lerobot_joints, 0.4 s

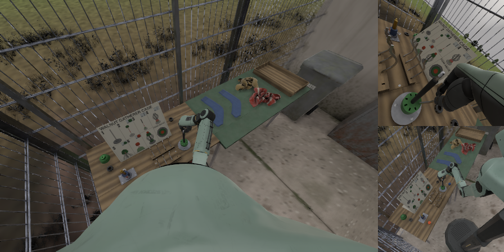R joints 19 21 75 42 -87 -81, 628 -30 138, 7 8 -99, 45 89 10, 0, tips 21 45 149, 24 62 150, 8 54 76, -14 51 67. Torso joints 831. Base. Camera 101 -8 979, 55 -6 -83, -10 -99 0
{"j1.pos": 18.6, "j2.pos": 20.5, "j3.pos": 75.2, "j4.pos": 42.0, "j5.pos": -87.4, "j6.pos": -81.0, "grip.pos": 0, "thumb_x.pos": 20.5, "thumb_y.pos": 45.2, "thumb_z.pos": 148.7, "index_x.pos": 23.5, "index_y.pos": 62.2, "index_z.pos": 150.4, "middle_x.pos": 8.3, "middle_y.pos": 54.1, "middle_z.pos": 75.9, "ring_x.pos": -13.8, "ring_y.pos": 51.4, "ring_z.pos": 67.4, "t1.pos": 830.6, "forward.pos": 0.0, "left.pos": 0.0, "turn_left.pos": 0.0}

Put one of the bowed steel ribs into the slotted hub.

{"j1.pos": 16.8, "j2.pos": 27.0, "j3.pos": 64.9, "j4.pos": 42.6, "j5.pos": -94.9, "j6.pos": -94.3, "grip.pos": 0, "thumb_x.pos": 24.0, "thumb_y.pos": 61.0, "thumb_z.pos": 143.5, "index_x.pos": 25.3, "index_y.pos": 47.4, "index_z.pos": 144.6, "middle_x.pos": 8.4, "middle_y.pos": 53.3, "middle_z.pos": 76.5, "ring_x.pos": -13.7, "ring_y.pos": 50.5, "ring_z.pos": 67.9, "t1.pos": 830.6, "forward.pos": 0.0, "left.pos": 0.0, "turn_left.pos": 0.0}
